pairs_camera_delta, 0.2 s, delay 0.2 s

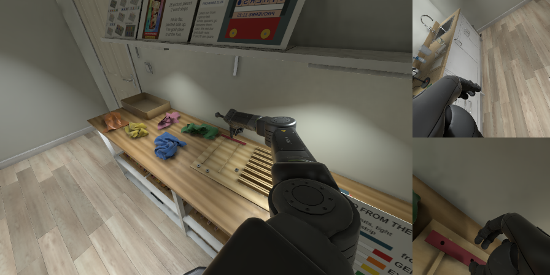R 186 -16 938, 0 78 62, 57 -51 64, 28, tips 15 25 124, 23 69 125, 6 68 125, -10 40 66, -22 39 59. L -473 304 65, 0 78 62, 96 18 -22, 96, tips 15 12 123, 21 -106 124, 4 -106 125, -13 -107 122, -28 -104 102. Base. Head -43 39. Camera 622, 0 -78 -62

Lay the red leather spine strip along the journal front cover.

R: position x=+0 y=+19 z=+5 rotation rx=+0.0 ry=-0.6 rz=-0.4 grip=+1 thumb thumb_x=+0 thumb_y=+0 thumb_z=+0 index index_x=+0 index_y=+0 index_z=+0 middle middle_x=+0 middle_y=+1 middle_z=+0 ring ring_x=+0 ring_y=+0 ring_z=+0 little little_x=+0 little_y=+0 little_z=+0 | L: position x=+0 y=+0 z=+0 rotation rx=+0.0 ry=+0.0 rz=+0.0 | base forward=+0 left=+0 turn_left=+0.0 | head pan=+0.1 tilt=+0.0
